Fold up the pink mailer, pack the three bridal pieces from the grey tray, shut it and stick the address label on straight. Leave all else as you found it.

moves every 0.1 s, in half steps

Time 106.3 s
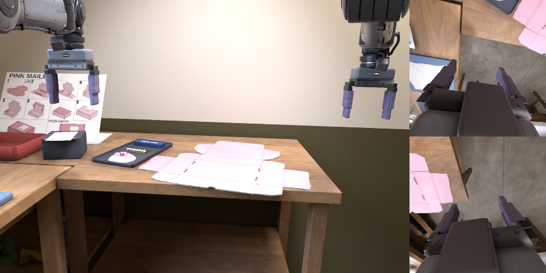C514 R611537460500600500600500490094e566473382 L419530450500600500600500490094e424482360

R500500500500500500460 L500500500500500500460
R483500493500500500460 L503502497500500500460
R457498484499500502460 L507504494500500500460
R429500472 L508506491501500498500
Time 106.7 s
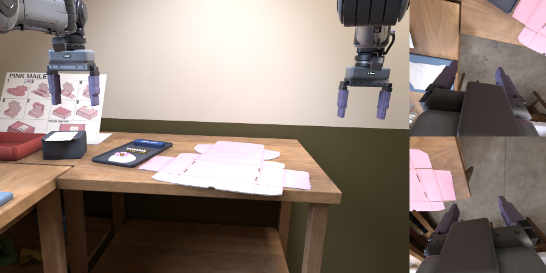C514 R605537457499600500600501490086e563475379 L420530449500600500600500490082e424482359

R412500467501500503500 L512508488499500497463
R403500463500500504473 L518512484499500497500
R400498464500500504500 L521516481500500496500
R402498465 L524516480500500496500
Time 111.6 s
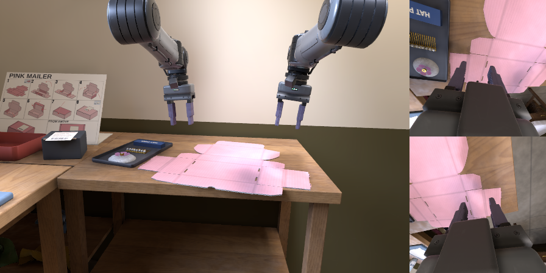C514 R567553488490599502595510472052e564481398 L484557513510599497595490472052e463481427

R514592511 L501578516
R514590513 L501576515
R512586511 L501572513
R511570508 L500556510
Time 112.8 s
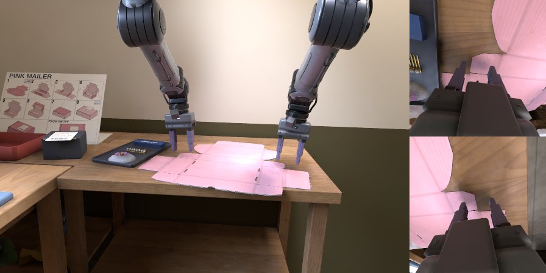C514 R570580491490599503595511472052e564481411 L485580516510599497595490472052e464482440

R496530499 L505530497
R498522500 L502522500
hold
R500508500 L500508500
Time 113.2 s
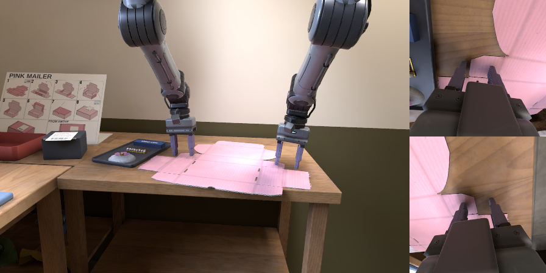C514 R569583491490600503595510472052e564481413 L485583516509600497595490472052e465482442

hold
hold
R498506502500500498500 L511506496500500500500
R498504502499500496500 L524504493502500502500
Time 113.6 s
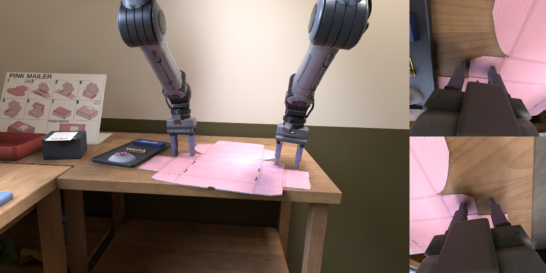C514 R569583491493600502595507471052e565481413 L486583516507600498596493472053e464482442

R493504505 L537504489
R487502505 L539502488
R482502506 L535502491
R485502505 L528502492
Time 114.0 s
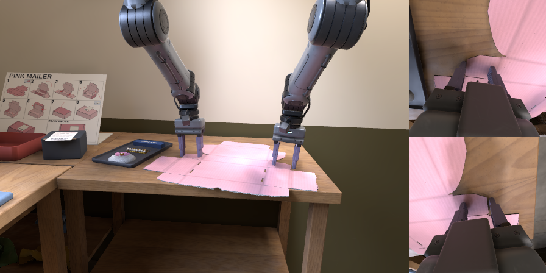C514 R568583492494600502595506471053e565481414 L493583514506600498596493472053e466482441

R489502502 L520502494
hold
L511502496498500498500
hold
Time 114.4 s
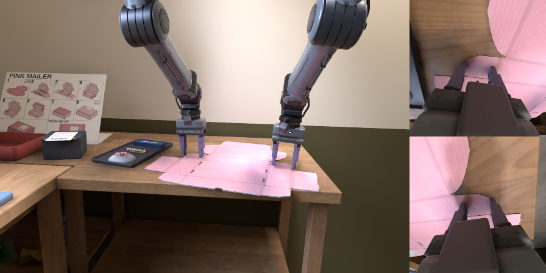C514 R567583492494600502595506471053e565481414 L493583514505600498596494472054e466482441

hold
hold
Le489502502
Le470502508
L513502497e463502513
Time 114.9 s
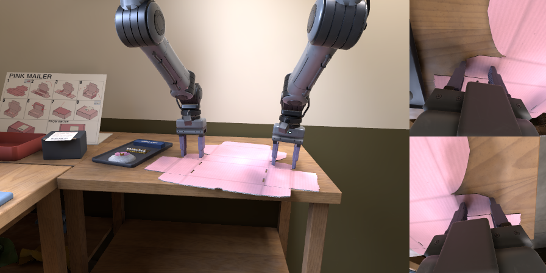C514 R567583492494600502595506471053e565481414 L493583514505600498596494472054e462482442

Le464500517
Le465498521
Le466496526
Le468496528
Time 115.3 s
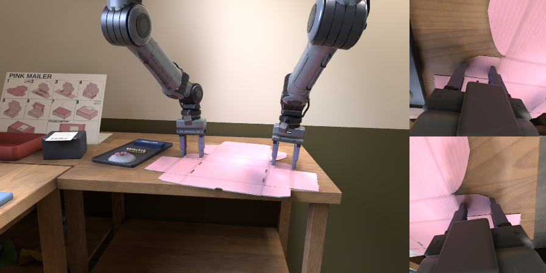C514 R567583492494600502596506471053e565481414 L493583514505600498596495472054e453482448

Le469494532
Re506500499 L511502496e478494526
Re523502497
Re531504496
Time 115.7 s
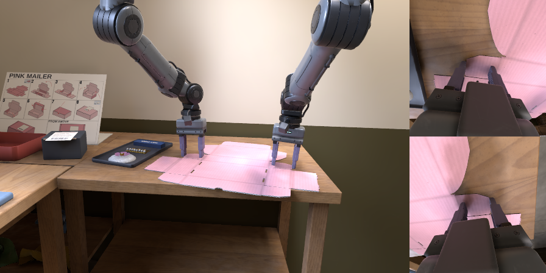C514 R567583492494600502595506471053e567481414 L493583514505600498596495472054e448481453

Re535502499
Re536500503
Re538498506
R491498502500498498500e533498509 L513500497502500500500
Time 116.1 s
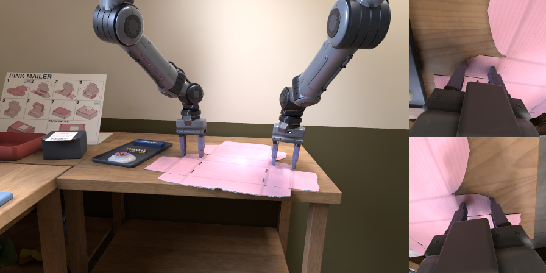C514 R567583492494600502595506471054e576482414 L493583514505600498596494472054e448481453

R491492502495498483500e524498513 L513492497505500515500
R487476503495498483500 L515476497505500517500
R478456506502498509500 L522456494498500491500
R470444508510498531500 L531444490492500470500
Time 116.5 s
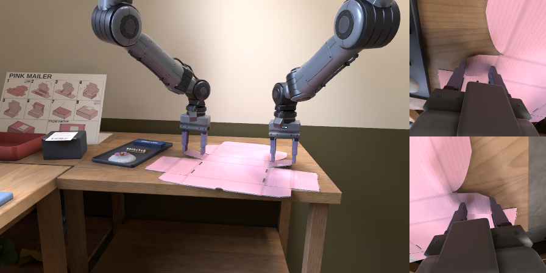C514 R567578493501600500596499471054e579482413 L494578514499600500596501472054e447481451

R457440509512498539500 L544440487490502461500
R446446513512498539500 L555446483488502459500
R433458517512498539500e428496501 L568458479488500459500
R424476519512500539500e435492519 L577476475490500459500e559500494
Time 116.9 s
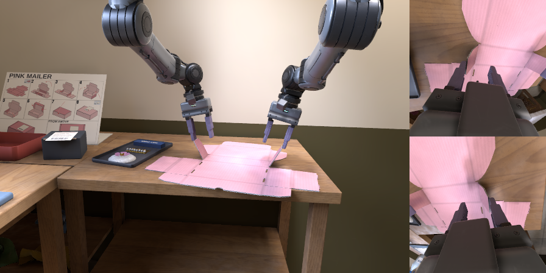C514 R557565495475596508592526473052e566482408 L504565511525596492593473473053e458482441

R420502520512500539500e454492533 L583500475490500459500e542498513
R429528518510500539500e485496542 L572528478488500461500
R458554507509500533500e515500546 L546554485491500465500
R474550507509500526500 L526550493495500474500
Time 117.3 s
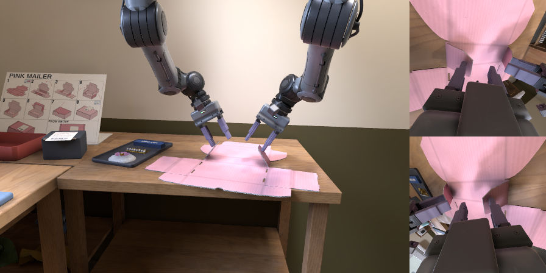C514 R544568499452587514583550475052e562481416 L517568507548587485583450476052e465482447

R485540503 L511540498497498487500
R494528501 L506530499
R500518500 L500518498
R507502497498500498500 L494500501501500504500
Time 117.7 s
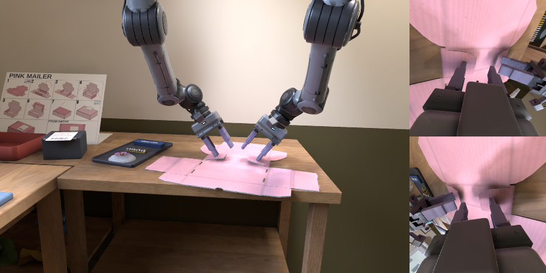C514 R541576500445582516579557476052e565480421 L520576506555582484578442477052e464481452

R515474495496500489500 L485474503503500513500
R523454488494500478500 L475452503506500520500
R531442478492500472500 L461442500509502526500
R538442463490500469500 L449444491510500531500
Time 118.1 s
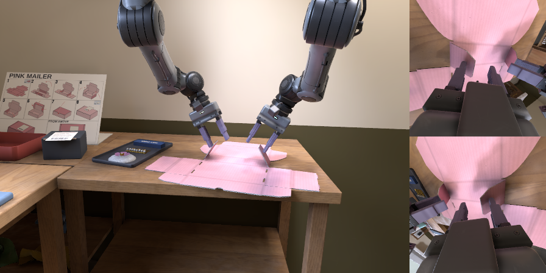C514 R546567497458590513586544474052e561481412 L514567507543589487586455474052e463482443

R542454446490500469500 L437456477509500533500
R536474426490500469500 L427472458508500530500
R529496410493498474500 L424494441507500526500
R521514402494498480500 L427514429506500520500
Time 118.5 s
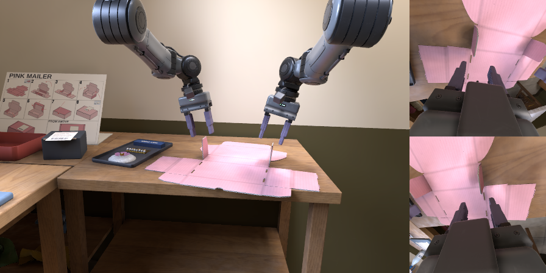C514 R554561482479597507594522472052e567481394 L499561498522597494593478472052e452481428

R515526401495500487500 L436526425505500515500
R508534406498500491500 L442534426502500511500
R501538406497500493500 L447538423501500506500
R499542408499500496500 L451542422501500504500
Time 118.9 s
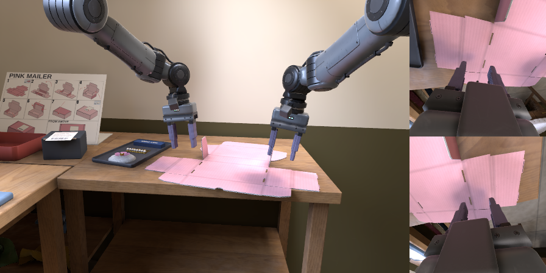C514 R556568460487599504595514472052e578477377 L486568481513599496595486472052e434476418

R497542409499500496500 L453542423501500504500
R499540416499500496500 L456540429502500502500
R499532434 L465532444502500502500
R499520457500500498500 L477520463
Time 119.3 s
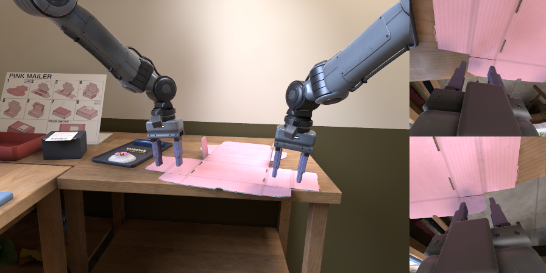C514 R556576442489599503595511472052e584473368 L476576466510599497595489472052e422470413

R500508482 L491508486
hold
L500500502
hold
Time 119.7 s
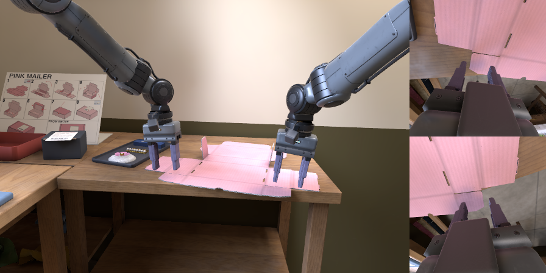C514 R556577440490599504595510472052e585472367 L475577464510599497595489472052e421469412

R498506500498500500500 L500506500
R496522499498500498500 L502522500501502504500
R491532502499502496500 L506530501
R489526504 L510526500502502502500
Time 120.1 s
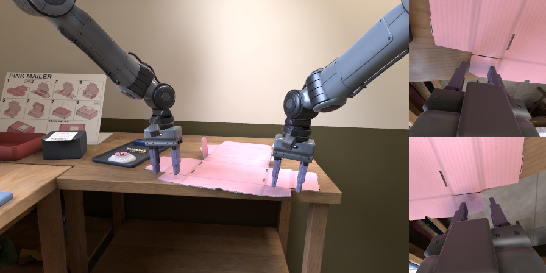C514 R555581440492600502595508471052e585474370 L476581464508600497595491471052e422471414

R483516505500500498500 L513518497502500502500
R481508504 L516508493
R483502505 L518504494500500500500
hold
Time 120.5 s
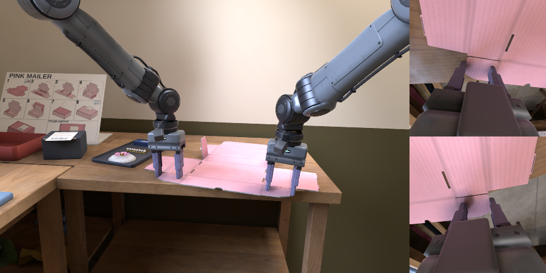C514 R551584441493600502595507471053e583475372 L477583464506600498596494471054e424472416

hold
R493492503495500487500 L515494495504502511500
R491482502491500476500 L517484495506502522500
R485464505499500496500 L522464494500500500500
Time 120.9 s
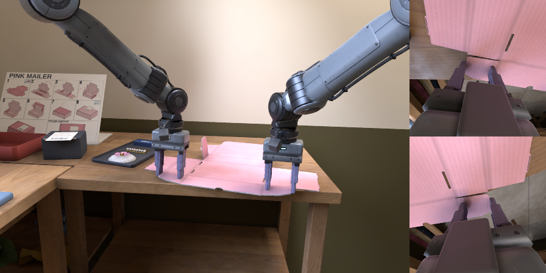C514 R552582441504600498595496470054e586476376 L478582463495600501595505471054e423472419

R474446507509500524500e489480447 L528446492493500474500
R460438506513498537500 L539440482487500463500
R449440510512498539500 L552442478488500459500e539490433
R436452515512500541500 L565452475488500459500e549498453
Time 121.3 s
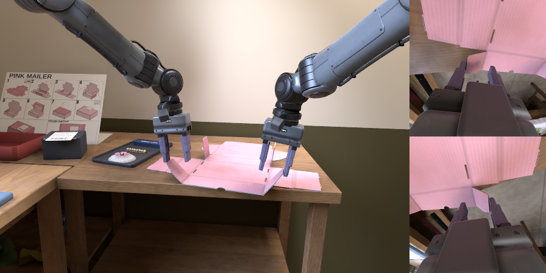C514 R547571443487599505595514471052e579472365 L483571462513599496595486471053e426469406

R435464519512500539500 L566464477488500461500
R432484522511500537500 L570484480487500463500
R430508520511500535500 L568508479487500465500
R450534516510500531500 L552532484491500467500
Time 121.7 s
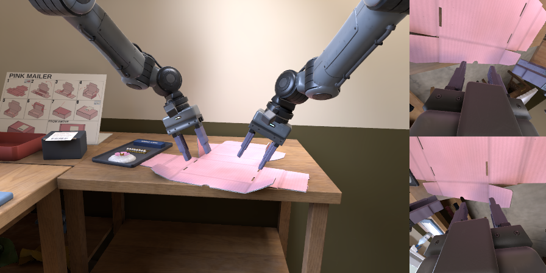C514 R530566447456589514585546474052e566472365 L500566457544589486585454474052e436471404

R474550509507500526500 L528548492493500474500
R487546505505500517500 L513546497495500485500
R493534503 L506534499
R498520500 L503522496
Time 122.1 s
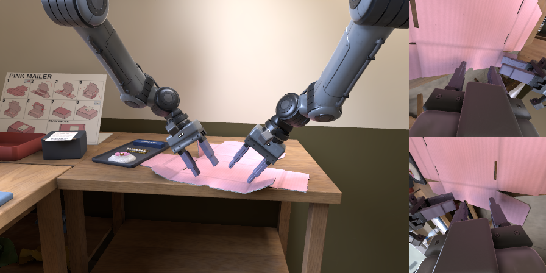C514 R525575449445582517578558476052e566476373 L504575455555582483578443476052e439475410

R502506498498500498500 L500506498
R513478499498500489500 L489478504502500509500
R524454495494500480500 L476454509506500520500
R538442496492500472500 L465442519508500528500
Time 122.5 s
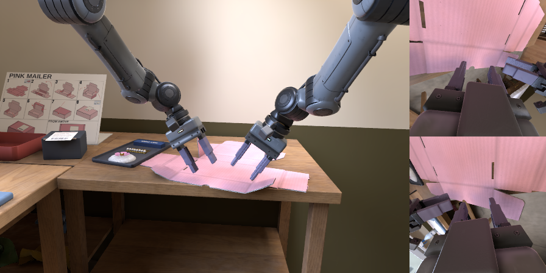C514 R528571448451586515582551475052e566474369 L502571456549586485582449475052e437473407

R554440507491500467500 L460440535509500533500
R568452527489500467500 L459452561511500533500
R579472543491500467500 L459472579509500533500
R584494557494500472500 L462496594508500528500
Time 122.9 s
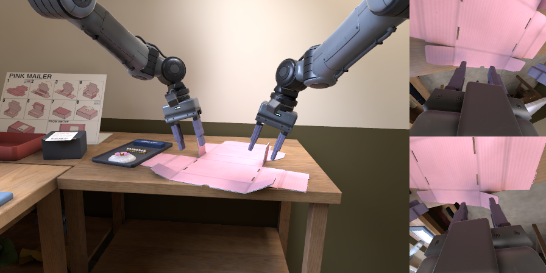C514 R542561453474596508592527472052e571474368 L493561468526596492592473472052e434473408

R588516557494500478500 L461518596506500522500
R590536539495500485500 L446534581505500515500
R593546515496500491500 L431544565504500509500
R593552497497500493500 L420552549503500507500
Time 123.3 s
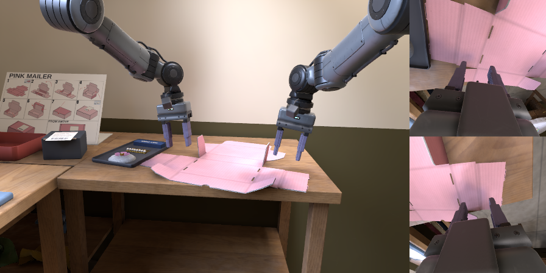C514 R563568462486599504595514471052e577478378 L481568487514599496595486471052e433477421

R588552492499500494500 L422552543501500506500
R575542493499500496500 L435544535501500504500
R555530493498500498500 L453530527502500502500
R529516496 L473516513
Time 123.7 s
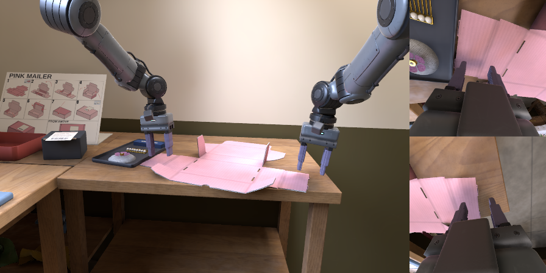C514 R579577460489599503595511471052e583478381 L466577494510599496595489471052e429477429

R509506498 L491504504
hold
hold
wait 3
R498500500
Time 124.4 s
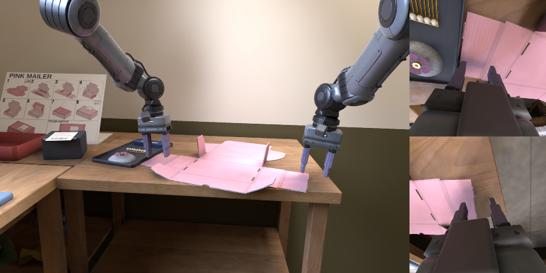C514 R580578460490599503595511471052e583478381 L465578495510599497595489471052e429477430

hold
hold
hold
R482492488 L500492490500502500500
R462482478500502500500 L503480478
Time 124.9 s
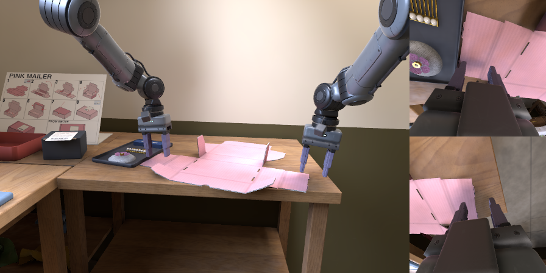C514 R579577460490599503595511471052e583478380 L465578495510599497595489471052e428477429

R444476466500504500500 L501472465500504500500
R433474459500506498500 L503466458500506500500
R426482456500506500500 L504470450500506500500
R424496455500506500500 L504480444500506500500
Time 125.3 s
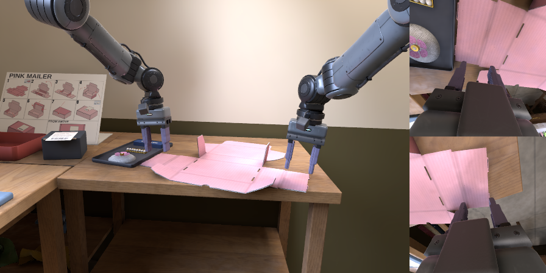C514 R564572450490599503594510467052e581475370 L466570485510599497594489467052e425474420

R426510456500506500500 L504496444500506500500
R431520459500506500500 L504510450500506500500
R444520466 L504512462500504500500
R460516477500502500500 L501510474500502500500
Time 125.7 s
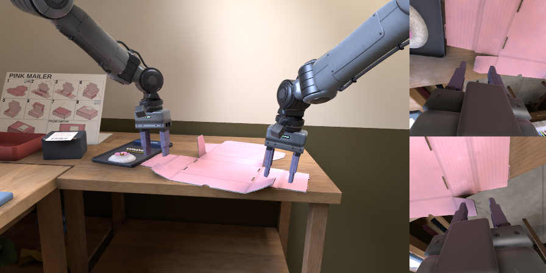C514 R549575441490599504592510463052e582473367 L467571474510599496592490463052e421470414

R480508490 L501506486
R495502497
hold
hold
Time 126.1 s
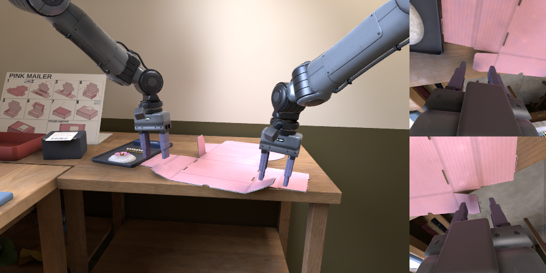C514 R546576440490599504592510463052e581473367 L467572472510599496592490463052e420469413

R495474503 L502516500
R491454504 L506534499502500502500
R491480504500500498500 L509544498501500504500
R489520506499500496500e505510524 L509544498
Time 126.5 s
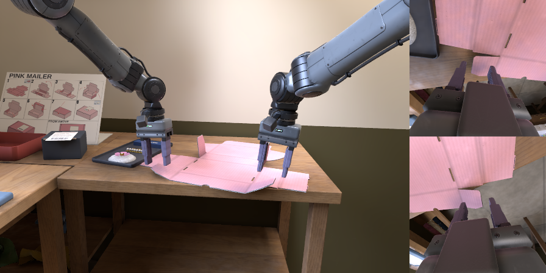C514 R545571440491600504592510463052e582472366 L468578472508600496592491463052e421471416

R488542508e497516534 L511534498502500502500
R486546507498500498500 L513522495
R483528505 L517512489
R480508508 L518504492
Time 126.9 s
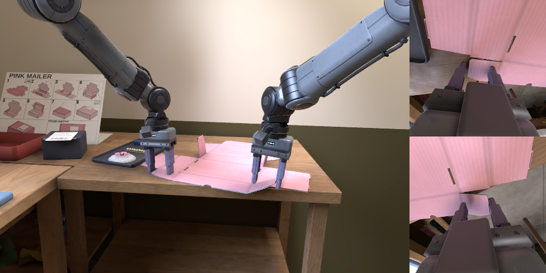C514 R542579442493600503592507463052e581475373 L471583471507600497593493463052e423472419

R487500505
hold
hold
R491496504495500487500 L513496495505502513500
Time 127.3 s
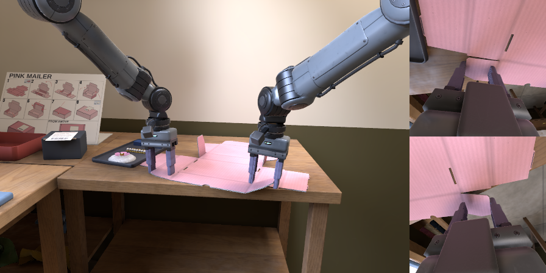C514 R541579442494600502592506462054e580476374 L471583471506600498593494463053e423472419

R489490506490500478500 L515486495510502522500
R484482507500500498500 L520476492502500502500
R482478508512500523500 L527464489491500476500
R472472506515498536500 L539454480485500462500
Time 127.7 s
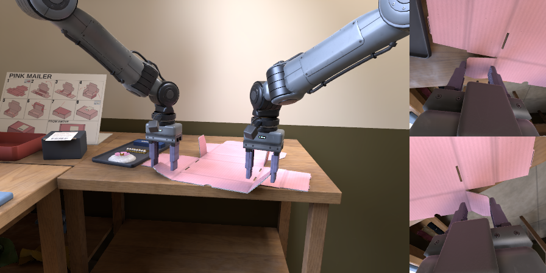C514 R539576444500600500593501462053e581476375 L473579471500600500593500463053e422471417

R467464509515500538500 L543446478484500462500
R454462517515500536500 L556452475485502464500
R446466523515500534500 L563464474485500464500
R439484526515500536500 L563484474485500464500
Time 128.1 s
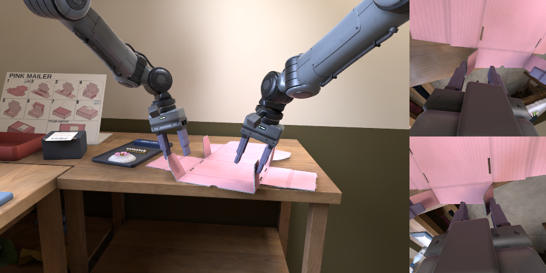C514 R529568447470594513588533465052e570472365 L485568465531594488588467465052e432472408

R442504525513500535500 L558504475485500464500
R453522519512500531500 L547522481486500468500
R466532515511500525500 L533534487489500475500
R482534508505500513500 L520536492495500487500
